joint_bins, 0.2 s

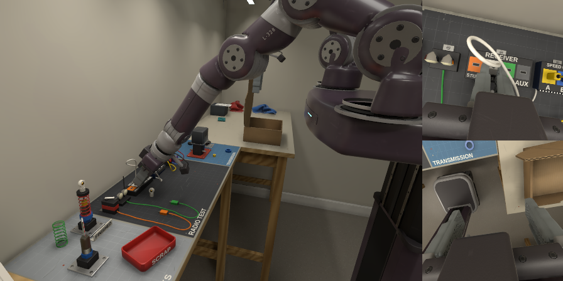R joints 44 16 21 105 0 38 -44, 321 -444 1152, 1 -1 -100, 0 -100 1, 94. L joints -18 61 58 26 -86 10 101, 615 49 897, 59 0 -81, 0 -100 0, 12. Torso joints 884. Base. Camera 223 664 1281, 24 -91 -33, -96 -27 4

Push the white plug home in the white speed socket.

128 129 128 127 128 128 129 255 128 135 125 124 128 128 128 1 128 128 128 128
